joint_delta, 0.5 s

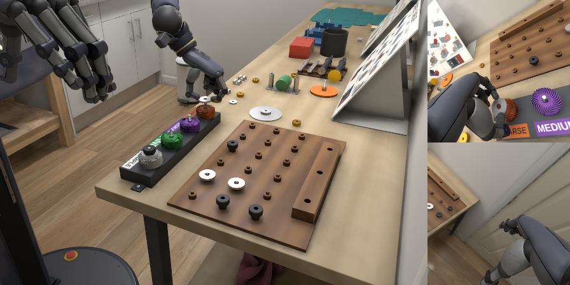R joints 97 70 -61 127 -97 97 -126, 440 -277 332, 0 0 -100, 100 0 0, 96, tips 15 -12 123, 21 106 124, 4 106 125, -13 107 122, -28 104 102. L joints 95 70 -116 134 39 -62 86, 445 249 73, -1 -7 -100, -100 -9 2, 18, tips 17 -22 107, 18 -64 108, 7 -45 62, -10 -43 56, -22 -42 51. Torso joints 715. Base. Camera 703 -587 472, -24 83 -51, 96 27 -1

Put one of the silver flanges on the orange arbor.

L467491493487459515522485t500499499i501505498m500501501r500500500l500500500 B500500500
